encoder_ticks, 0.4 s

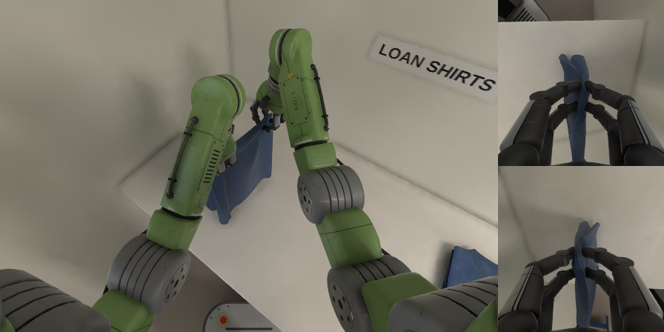R joints -12 23 57 40 132 141 -87, 627 -51 345, 14 15 -98, -66 -72 -20, 3, tips 18 -11 145, 18 8 143, -18 10 144, -18 -10 145. L joints -22 -22 97 48 95 162 -9, 475 91 345, 14 15 -98, 66 72 21, 1, tips 19 10 145, 18 -7 144, -18 -8 144, -18 10 145. Torso joints 837. Base. Head 0 56. Camera 106 0 873, 56 0 -83, 0 -100 0
1909,2309,2697,2498,3550,3657,1056,3,18,-11,145,18,8,143,-18,10,144,-18,-10,145,1796,1793,3149,2599,3130,3890,1943,1,19,10,145,18,-7,144,-18,-8,144,-18,10,145,837,0,0,2048,2049,2681

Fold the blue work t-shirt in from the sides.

1943,2296,2705,2563,3592,3648,1112,0,18,10,133,18,-20,126,-18,-19,127,-18,21,126,1775,1866,3140,2567,3103,3851,1901,0,19,-12,133,18,22,126,-18,22,125,-18,-21,126,838,0,0,2048,2047,2681
